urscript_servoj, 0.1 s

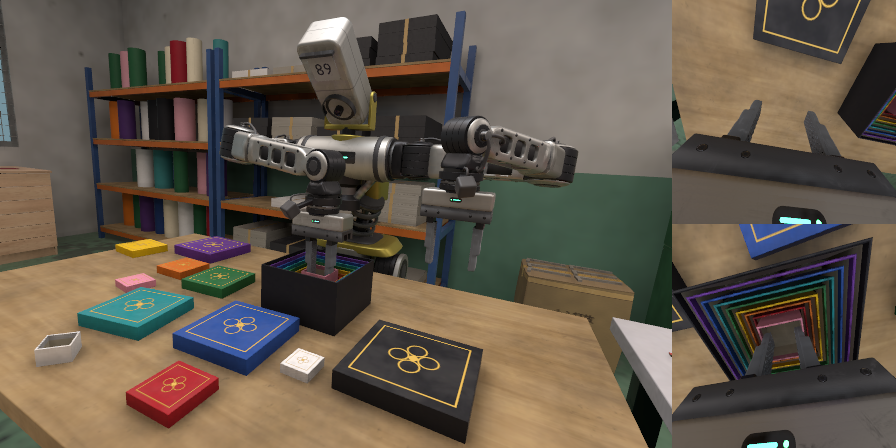R joints 93 -12 -99 70 -84 82 -100, 405 135 877, 0 0 -100, 1 -100 0, 30. L joints 91 82 -83 115 94 -97 34, 361 372 938, 0 0 -100, 1 -100 0, 61. Torso joints 353. Base. Camera 951 453 1097, -87 -46 -19, -47 88 5
servoj([1.6316, -0.2012, -1.7227, 1.2165, -1.4609, 1.4367, -1.7410]) # right
rq_move(186) # right
servoj([1.5828, 1.4244, -1.4458, 2.0074, 1.6356, -1.6957, 0.5951]) # left
rq_move(114) # left
set_torso([0.353])
set_base([0.000, 0.000, 0.0000])

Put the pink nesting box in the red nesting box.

servoj([1.6052, -0.2042, -1.7432, 1.2125, -1.4799, 1.4131, -1.7397]) # right
rq_move(178) # right
